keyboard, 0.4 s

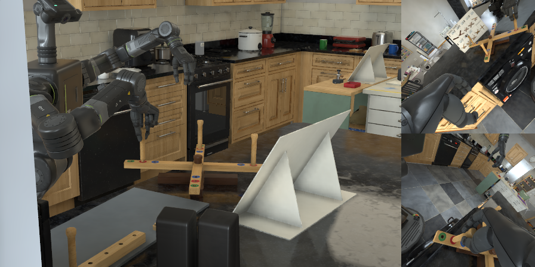R -188 471 1752, 2 100 2, 27 -2 96, 7, tips 15 35 124, 24 54 124, 6 59 125, -10 43 56, -22 42 51. L -73 375 2272, 0 100 -1, -64 1 77, 49, tips 15 -15 124, 24 -79 125, 7 -79 126, -10 -40 66, -21 -39 59. Camera 625, 0 25 97, 100 -1 0

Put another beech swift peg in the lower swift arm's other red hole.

R> f9 x7
